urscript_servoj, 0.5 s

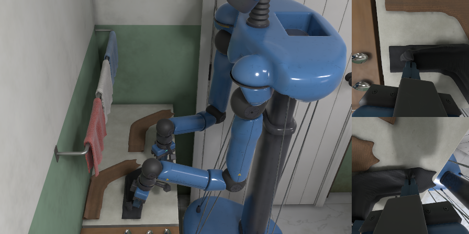R joints -39 -1 112 -5 -111 93, 358 -14 808, 6 -6 -100, -82 -57 -1, 3. L joints 2 -5 115 4 -93 -13, 461 211 810, 29 -6 -95, -21 -98 0, 3. Torso joints 649. Base. Camera 364 1187 2014, -4 -79 -62, -100 4 2
servoj([-0.6843, -0.0134, 1.9561, -0.0925, -1.9352, 1.6169]) # right
rq_move(246) # right
servoj([0.0285, -0.0871, 2.0099, 0.0724, -1.6271, -0.2272]) # left
rq_move(247) # left
set_torso([0.649])
set_base([0.000, 0.000, 0.0000])

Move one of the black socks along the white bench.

servoj([-0.6967, -0.0179, 1.9430, -0.0893, -1.9315, 1.6310]) # right
rq_move(252) # right
servoj([0.0346, -0.0935, 2.0010, 0.0708, -1.6196, -0.2346]) # left
rq_move(253) # left
set_base([0.000, 0.000, -0.0002])
